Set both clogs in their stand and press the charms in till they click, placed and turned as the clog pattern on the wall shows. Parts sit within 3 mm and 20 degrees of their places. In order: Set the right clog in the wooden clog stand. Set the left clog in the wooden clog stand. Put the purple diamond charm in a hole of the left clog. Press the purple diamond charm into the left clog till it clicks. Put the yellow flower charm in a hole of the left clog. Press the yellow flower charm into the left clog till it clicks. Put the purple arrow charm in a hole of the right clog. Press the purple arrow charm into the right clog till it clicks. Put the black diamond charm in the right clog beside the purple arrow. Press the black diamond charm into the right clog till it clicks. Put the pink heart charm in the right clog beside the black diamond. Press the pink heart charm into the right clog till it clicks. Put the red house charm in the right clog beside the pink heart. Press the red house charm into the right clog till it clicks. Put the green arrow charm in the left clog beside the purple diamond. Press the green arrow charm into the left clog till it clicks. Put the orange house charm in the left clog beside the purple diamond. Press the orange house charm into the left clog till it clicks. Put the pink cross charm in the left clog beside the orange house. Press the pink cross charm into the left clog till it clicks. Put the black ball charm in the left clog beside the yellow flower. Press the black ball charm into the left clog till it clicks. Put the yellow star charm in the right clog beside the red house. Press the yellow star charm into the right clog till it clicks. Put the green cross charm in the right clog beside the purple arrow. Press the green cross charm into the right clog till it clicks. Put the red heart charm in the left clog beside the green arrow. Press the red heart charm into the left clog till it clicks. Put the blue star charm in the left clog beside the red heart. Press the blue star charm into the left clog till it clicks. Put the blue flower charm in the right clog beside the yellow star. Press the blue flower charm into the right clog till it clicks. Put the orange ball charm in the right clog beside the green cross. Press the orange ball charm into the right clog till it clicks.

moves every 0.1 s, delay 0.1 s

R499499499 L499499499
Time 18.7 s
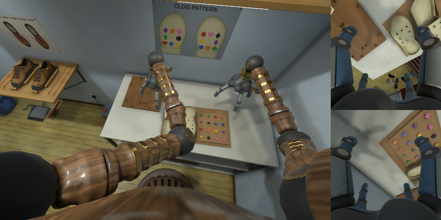C561 R614705392500600500400500504195t500390679i609500679m500609679r391500679e626641288 L489697391500600500600500496195t500610679i610500679m500390679r390500679e514634290

B501503501
B502510502
B505519503
B507529505
B509538507
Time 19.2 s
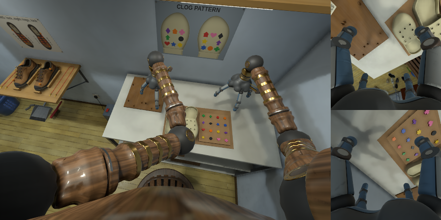C561 R613705392499600500400499504195t500390679i609500679m500609679r391500679e626641288 L487697392499600500600501496195t500610679i610500679m500390679r390500679e514634290

B511547509
B513553510
B514558511
B514562512
B515565513
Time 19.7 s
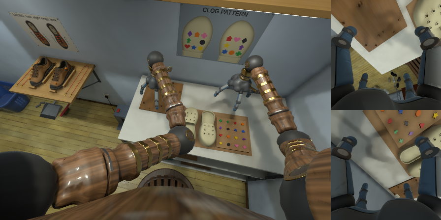C561 R614705392500600500400500504195t500390679i609500679m500609679r391500679e630640286 L488697391500600500600500496195t500610679i610500679m500390679r390500679e517634289

R499498498 L499499498 B515566513
B515566512
B515564512
B514560512
B513555511
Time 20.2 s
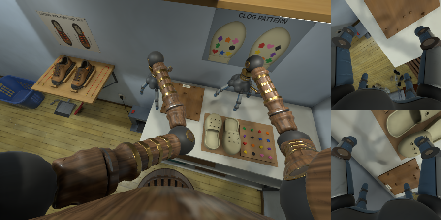C561 R615705391500600500400500504195t500390679i609500679m500609679r391500679e627640287 L489697391500600500600500496195t500610679i610500679m500390679r390500679e515634290

B512549509
B510542508
B508534507
B506525505
B504515503
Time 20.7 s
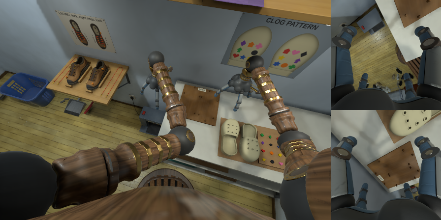C561 R616705391500600500400500504195t500390679i609500679m500609679r391500679e628640287 L490697391500600500600500496195t500610679i610500679m500390679r390500679e516634289

hold
hold
B500500500
hold
hold
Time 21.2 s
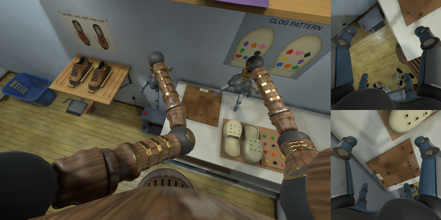C561 R614705392500600500400500504195t500390679i609500679m500609679r391500679e626641288 L489697391499600500600501496195t500610679i610500679m500390679r390500679e513634290

R495497500e500502505 Le500502505
Re502504504 L497499499e501504504
Re503506504 Le502505504
Re503506504 Le503506505
Re503508505 Le503508505
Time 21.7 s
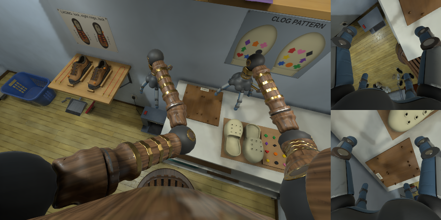C561 R615701392500600500400500504195t500390679i609500679m500609679r391500679e628639288 L489694391500600500600500496195t500610679i610500679m500390679r390500679e515633290

Re503509505 Le503508506
Re503510506 Le503509506
R498498499e503511506 L498498499e503511507
Re504512506 Le503512507
Re504513507 L499499499e503512507
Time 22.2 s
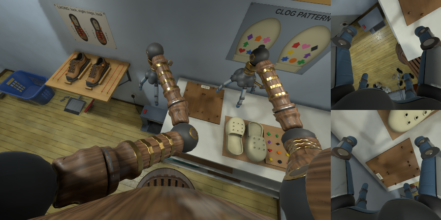C561 R614692392500600500400500504195t500390679i609500679m500609679r391500679e629636289 L489684391500600500600500496195t500610679i610500679m500390679r390500679e517630292

Re504513507 Le504511508
Re504513507 Le504511508
Re504512508 Le503512508
Re504512508 Le503512508
Re503512508 Le503512508
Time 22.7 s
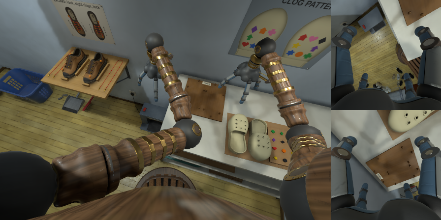C561 R614680392500600500400500504195t500390679i609500679m500609679r391500679e632633291 L489673391500600500600500496195t500610679i610500679m500390679r390500679e519625294

Re503512508 Le503511508
Re503511508 Le503511508
Re503511508 Le503511508
Re503511508 Le502511508
Re503511508 Le502510508
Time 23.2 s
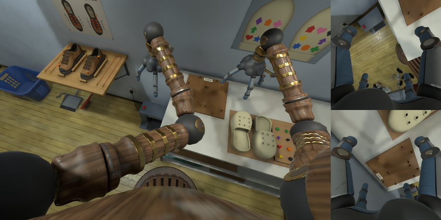C561 R614669392500600500400500504195t500390679i609500679m500609679r391500679e634628294 L489661391500600500600500496195t500610679i610500679m500390679r390500679e521621296

Re503510507 Le502509508
Re502508507 L499500499e502507507
Re502506506 Le501506506
Re501505505 Le501505505
Re501505505 Le500504505
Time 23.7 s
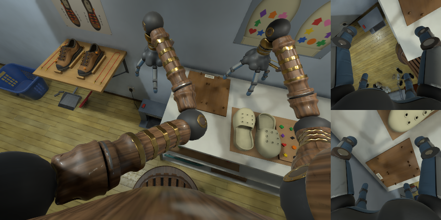C561 R614660392500600500400500504195t500390679i609500679m500609679r391500679e636625296 L489652391500600500600500496195t500610679i610500679m500390679r390500679e523617299

R499500499 L499500499
Re500502503 Le500502503
hold
hold
hold
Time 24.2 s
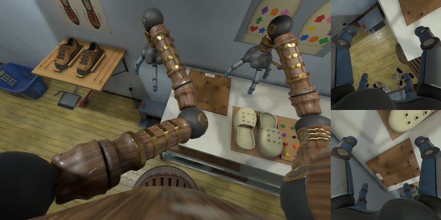C561 R615657392500600500400500504195t500390679i609500679m500609679r391500679e636624297 L489650391500600500600500496195t500610679i610500679m500390679r390500679e523616300

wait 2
Ri506500498r494500498
Ri516500493r484500493
Ri524500488r476500488
Ri529500482r471500482
Ri519500487r481500487
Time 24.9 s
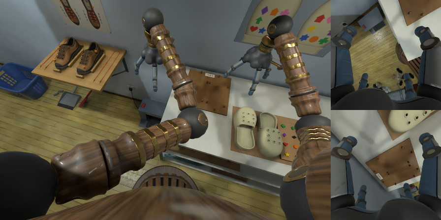C561 R615657392500600500400500504195t500390679i623500673m500609679r377500673e636624297 L489650391500600500600500496195t500610679i610500679m500390679r390500679e523616300

Ri514500489r486500489
hold
Ri504500497r496500497
R499499498t500503500m500498500 L497499498
R501500494t500508500m500492500e504499496 L491499495e503494501
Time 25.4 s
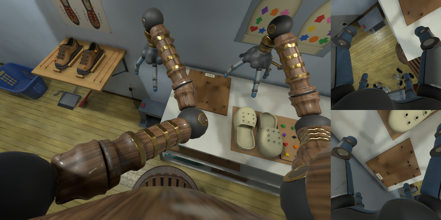C561 R615657392500600500400500504195t500390679i646500657m500609679r354500657e636624297 L489650391500600500600500496195t500610679i610500679m500390679r390500679e523616300

R504502488500501500500t500512500m500488500e509498490 L483499491e508488500
R508504481500503500500t500511500m500489500e516495482 L475499486e510484500
R512506475500503500500t500508500m500489500e522491475 L470499483e511481501
R514508471500503500500t500505500m500489500e526488470 L473499485500500500500e510480502
R515509468500503500500t500505500m500489500e526486466 L481499490e508482503
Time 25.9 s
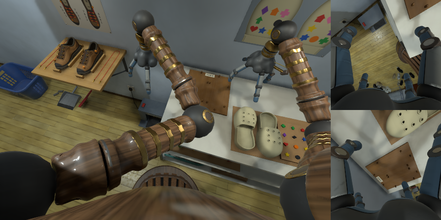C561 R618660384500600500400500507171t500405679i646500657m500595679r354500657e643623289 L479650386500600500600500496195t500610679i610500679m500390679r390500679e527610299

R516509466t500506500m500489500e525484465 L490500495e504489502
R517509466500502501500t500507500m500489500e524482465
R517510467500503501500t500508500m500489500e524479465
R516509467499503500500t500508500m500489500e522476466 L499499499
R516509466499503500500t500508500m500489500e517480467
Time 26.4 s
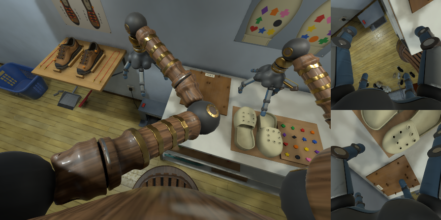C561 R627666367501600501401500512145t500414679i646500657m500578679r354500657e657614268 L474650384500600500600500496195t500610679i610500679m500390679r390500679e529605300

R516509466499503501500t500508500m500488500e510492465
R517510466500502501500t500508500m500495500e504503465
R517510467500502500500t500508500m500495500e501506465
R516510467500503500500t500508500m500497500
R515509467499503500500t500510500
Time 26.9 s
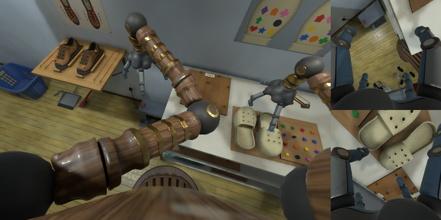C561 R637671349501600501401500517120t500427679i646500657m500566679r354500657e662610248 L474650384500600500600500496195t500610679i610500679m500390679r390500679e529605300

R516509467499503500500t500507499i498500501m500487498r502500501
R516509466499503500500t500501500i499500500m500499500r501500500
R516510466500503500500t500503499i500500499m500498499r500500499
R516510468500502500500t500502500m500505500
R513509473499502500500t500502500m500503500e496499475
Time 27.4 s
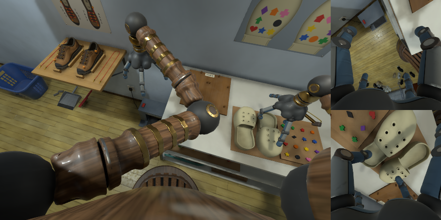C561 R646677332500600501402500522105t500435679i644500658m500560679r356500658e659613228 L474650384500600500600500496195t500610679i610500679m500390679r390500679e529605300

R509508479499502500500i501500500r499500500e507478483
R507508485500502500500i500500501r500500501e515463489
R505507490500502500500i500500501r500500501e513469495
R502505494500502500500e507483499
hold
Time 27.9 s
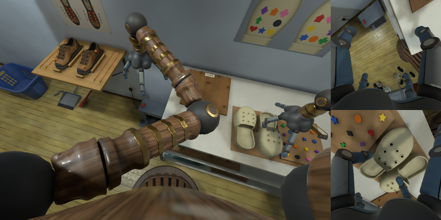C561 R651683322500600500403500526106t500437679i646500657m500562679r354500657e662602218 L474650385500600500600500496195t500610679i610500679m500390679r390500679e529605301

R499499498
Ri501500499r499500499
R499499499
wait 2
R498498499i502500498r498500498 L498499498
R498498498
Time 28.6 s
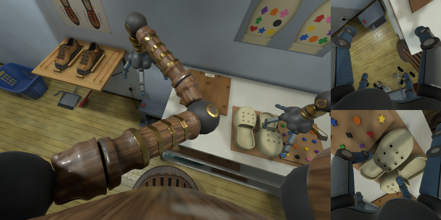C561 R651683321500600500404500527106t500437679i644500659m500562679r356500659e663601218 L474650384500600500600500496195t500610679i610500679m500390679r390500679e529605301

hold
hold
hold
R500507500
R500515500
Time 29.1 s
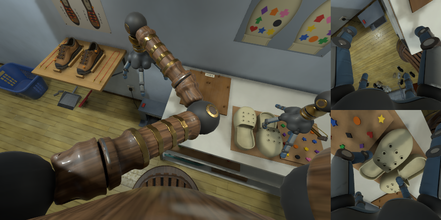C561 R651683321500600500404500527106t500437679i644500659m500562679r356500659e663601217 L474650384500600500600500496195t500610679i610500679m500390679r390500679e529605300

R499520500
R499521500e501500506
R499520499e506489509
R499516499e508484510
R499513499e506488509
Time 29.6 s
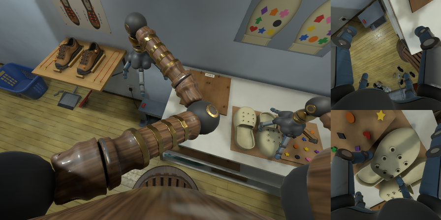C561 R651695321500600500404500526106t500437679i644500659m500562679r356500659e663601220 L474650384500600500600500496195t500610679i610500679m500390679r390500679e529605300

R499511499e504493507
R499506499
hold
hold
hold
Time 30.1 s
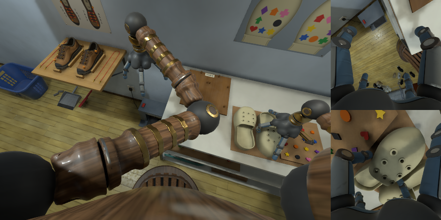C561 R652699321500600500404500527106t500437679i644500659m500562679r356500659e665598222 L474650384500600500600500496195t500610679i610500679m500390679r390500679e529605300

Rt500503500i502500498m500497500r498500498
Rt500505500m500495500
Rt500505500
Rt500505500m500495500
Rt500501500m500495500
Rt500506499i502500498m500492499r498500498
Rt500518495i499500500m500475493r501500500
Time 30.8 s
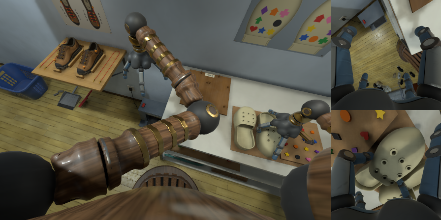C561 R652699321500600500404500527096t500442679i643500660m500557679r357500660e665598222 L474650384500600500600500496195t500610679i610500679m500390679r390500679e529605300

Rt500530490i496500504m500459484r504500503
R499498499t500533488i493500505m500455481r507500505
R499492499t500534487i493500505m500454480r506500504e506485506
R499485499t500533488i492500506r504500503e510472509
R498476500i492500505r501500500e508474506
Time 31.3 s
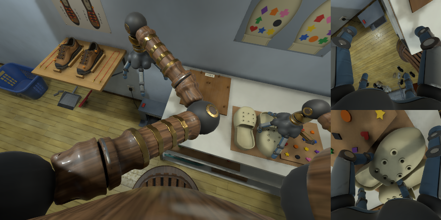C561 R651697321500600500404500527092t500444678i634500667m500556678r371500671e666595223 L474650384500600500600500496195t500610679i610500679m500390679r390500679e529605300

R497470502500501500500i492500505r499500499
R496471504500508500500i496500502
R493476507500515500500i495500503r497500498
R492480510500518500500i495500503
R490482512500518501500
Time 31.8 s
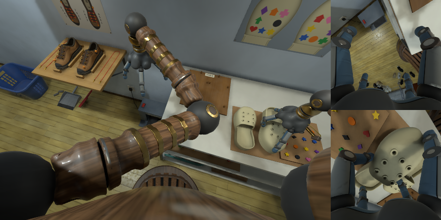C561 R650684324501600500409500541092t500445678i625500673m500556678r375500674e668587224 L474650384500600500600500496195t500610679i610500679m500390679r390500679e529605300

R489484514500518501500
R489486515500518500500
R488488516500518500500
R488489516500518500500e501504521
R487490517500518500500e501504522
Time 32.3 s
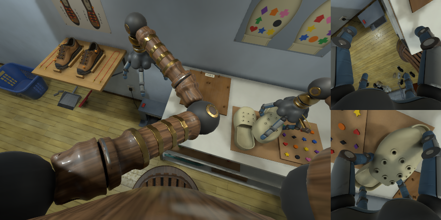C561 R644677332500600500429500570092t500444678i624500674m499556678r374500673e669589231 L474650384500600500600500496195t500610679i610500679m500390679r390500679e529605300

R487491517500518500500e500505522
R486493517500518500500
R486493517500517500500
R486494518501517500500
R486494518501518499500
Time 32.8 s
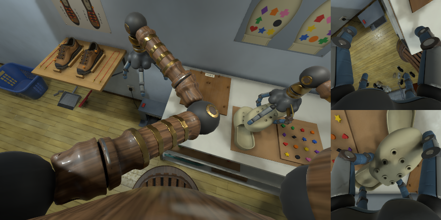C561 R637673342500600500457500590092t500444678i624500674m499556678r374500673e669592242 L474650384500600500600500496195t500610679i610500679m500390679r390500679e529605300

R486495518500518500500
R487495518500518500500
R486496518501518500500
R486497518501518500500
R486497518500518500500m502454480e495506524
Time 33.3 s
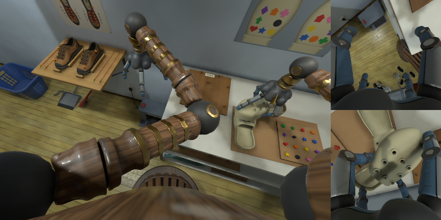C561 R630672352500600500491500600092t500444678i624500674m499556678r374500673e666597253 L474650384500600500600500496195t500610679i610500679m500390679r390500679e529605300

R485497518500517500500e494505525
R486497518501517499500e493507523
R487498518501518499500e492509522
R486498518500518500500e492508523
R486498518500518500500e492506523
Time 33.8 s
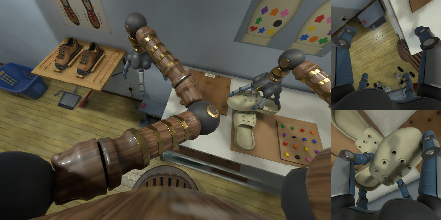C561 R623671363500600500525500597092t500445678i624500673m500556678r374500673e663601265 L474650384500600500600500496195t500610679i610500679m500390679r390500679e529605300

R486498517501518500500
R486498518501518500500
R486499518501518500500
R486500518500518500500
R486499518500518500500
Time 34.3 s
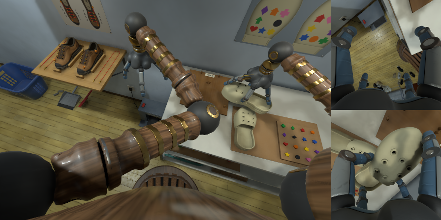C561 R616672373500600500557500582092t500445678i624500673m500556678r374500673e658605276 L474650384500600500600500496195t500610679i610500679m500390679r390500679e529605300

R486499518501518500500e489504522
R486500518501517499500
R486501518501517499500
R485502517501518500500
R487501517501518500500
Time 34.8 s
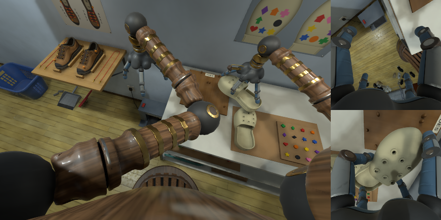C561 R609673385500600500584500555092t500445678i624500673m500556678r374500673e651609289 L474650384500600500600500496195t500610679i610500679m500390679r390500679e529605299

R487502517500518500500e486504520
R486503517500518500500e486503521
R486503518501518500500e485505520
R486505517501518500500e484506518
R487506517501518500500e484506517
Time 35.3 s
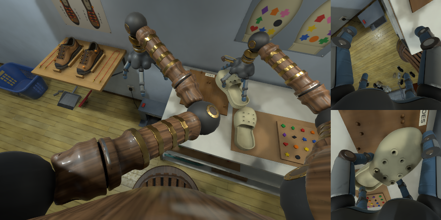C561 R602676395500600500597500523092t500445678i624500673m500556678r374500673e643612299 L474650384500600500600500496195t500610679i610500679m500390679r390500679e529605299

R487507516501518500500e484506517
R488510515501518499500
R490510513501516499500
R493506507501510500500
hold
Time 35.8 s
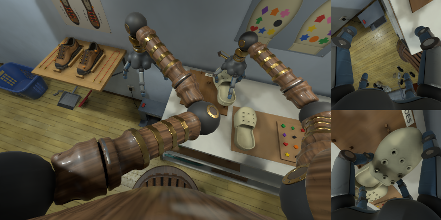C561 R597681402500600500600500494092t500445678i624500673m500556678r374500673e637615305 L474650383500600500600500496195t500610679i610500679m500390679r390500679e530605299

hold
hold
hold
hold
R496506504500508500500
R493514507500515500500
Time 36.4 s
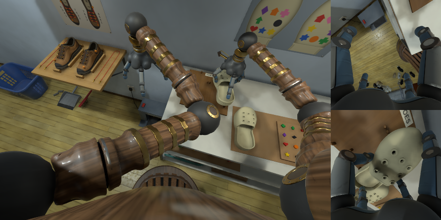C561 R597681403500600500600500493092t500445678i624500673m500556678r374500673e636616305 L474650383500600500600500496195t500610679i610500679m500390679r390500679e530605299

R493517506500515500500e487508508
R496515503500512500500e491506505
R499508500
R499501499501502500500
hold
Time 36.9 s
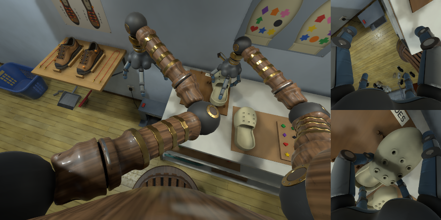C561 R595689405500600499596500471092t500445678i624500673m500556678r374500673e631620307 L474650383500600500600500496195t500610679i610500679m500390679r390500679e530605299

hold
R498504497
R498509496499499500500
R498510497
R499508499
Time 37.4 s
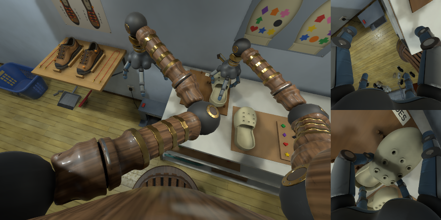C561 R595692405500600499596500471092t500445678i624500673m500556678r374500673e630621307 L474650383500600500600500496195t500610679i610500679m500390679r390500679e530605299

R499507499
R499507499
R499507499
R499506499
hold
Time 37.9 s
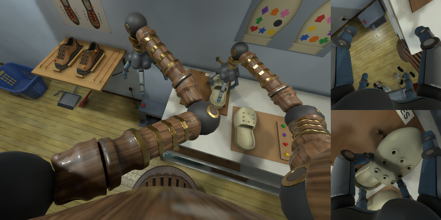C561 R595696405500600499596500471092t500445678i624500673m500556678r374500673e629623306 L474650383500600500600500496195t500610679i610500679m500390679r390500679e530605299

R499500499
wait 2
R499500499t500517496i498500501m501475493r499500499
Rt500499500i500500501m500499500r499500500
Rm500501500
Rt500499500m500501500r498500499
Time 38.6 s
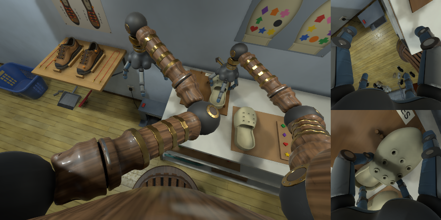C561 R595697405500600500596500471095t500443679i626500673m500557679r375500674e629624306 L474650384500600500600500496195t500610679i610500679m500390679r390500679e530605299

Rt500499500i501500499m500501500
Rt500498500i502500499m500502500
Rt500495500i507500495m500504500r492500494
Rt500495500i514500490m501505500r490500493
Rt500497500i513500490m501503500
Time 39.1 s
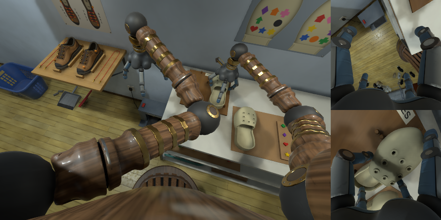C561 R595697405500600499596500471103t500439679i630500670m499561679r370500671e629624306 L474650384500600500600500496195t500610679i610500679m500390679r390500679e530605299

Rr489500491
R499493499i507500494e501494504
R499483499i506500495r495500496e504491504
R500472498501500499500r495500496e506490503
R500462495e508488502
